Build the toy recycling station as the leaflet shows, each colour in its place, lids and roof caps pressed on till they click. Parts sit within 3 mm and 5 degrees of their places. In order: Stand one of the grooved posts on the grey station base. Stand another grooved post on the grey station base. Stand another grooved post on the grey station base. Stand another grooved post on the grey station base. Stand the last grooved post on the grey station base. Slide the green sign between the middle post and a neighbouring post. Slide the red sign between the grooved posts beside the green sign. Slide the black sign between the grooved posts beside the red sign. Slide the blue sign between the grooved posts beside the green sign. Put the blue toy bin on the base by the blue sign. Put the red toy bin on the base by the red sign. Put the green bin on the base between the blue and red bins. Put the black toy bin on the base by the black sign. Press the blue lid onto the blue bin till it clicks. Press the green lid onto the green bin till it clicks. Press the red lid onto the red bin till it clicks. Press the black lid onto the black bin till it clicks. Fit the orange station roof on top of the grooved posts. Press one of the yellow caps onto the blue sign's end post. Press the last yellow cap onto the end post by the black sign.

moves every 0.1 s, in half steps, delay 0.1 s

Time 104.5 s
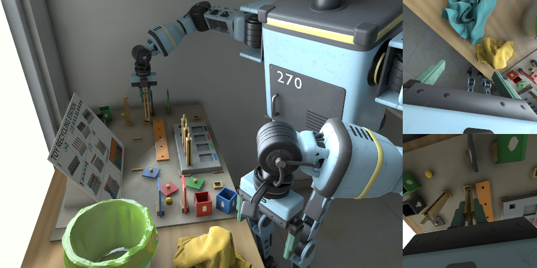C532 R446657575500600500599500515019e511570601 L537626358500600500436500577110e613580356

R565478446
R571480438
R575484437e528498515
R578486434e526502514
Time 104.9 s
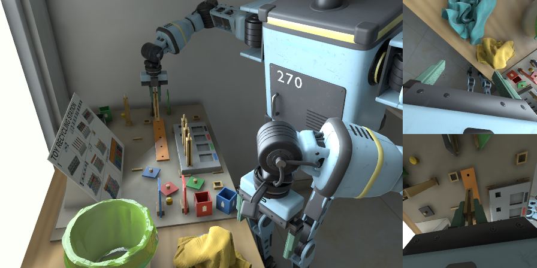C532 R462653563500600500599500515019e518568606 L537626358501600501436500577110e613581356

R577486433
R577492436
R572492437
R566498445
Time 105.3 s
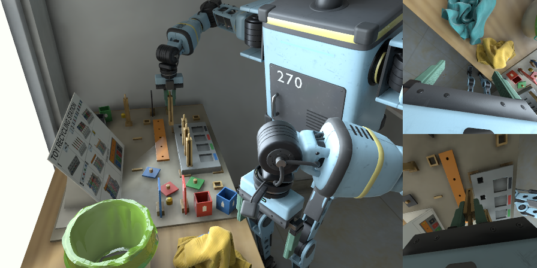C532 R476650550500600500599500515019e521568607 L537626358501600501436500577110e613581356

R556502455
R535508471e490506495
R518514484e492508497
R507510493
